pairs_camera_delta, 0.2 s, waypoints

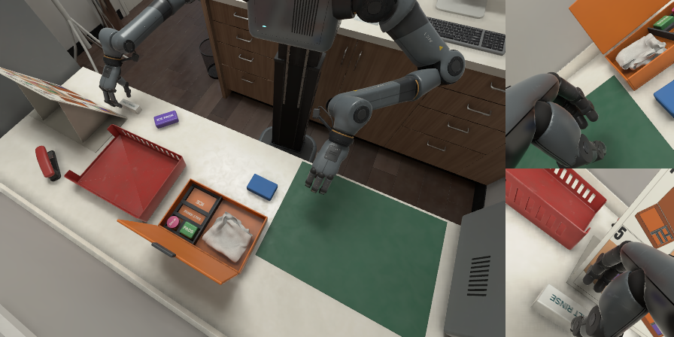R -542 -289 1004, 3 50 87, -47 78 -43, 44, tips 17 16 123, 26 77 125, 6 77 124, -13 40 67. L 186 34 725, -4 58 81, 47 -71 53, 27, tips 17 -25 123, 25 -68 124, 6 -69 125, -15 -69 121. Base. Camera 800, -5 -45 -89

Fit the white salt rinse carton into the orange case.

R: position x=+4 y=+5 z=+10 rotation rx=+0.0 ry=+0.3 rz=+0.4 grip=+1 thumb thumb_x=+0 thumb_y=+1 thumb_z=+0 index index_x=+0 index_y=+0 index_z=+0 middle middle_x=+0 middle_y=+0 middle_z=+0 ring ring_x=+0 ring_y=+0 ring_z=+0 | L: position x=+0 y=+0 z=+0 grip=+1 thumb thumb_x=+0 thumb_y=+0 thumb_z=+0 index index_x=+0 index_y=+0 index_z=+0 middle middle_x=+0 middle_y=+1 middle_z=+0 ring ring_x=+0 ring_y=+1 ring_z=+0 | base forward=+0 left=+0 turn_left=+0.0
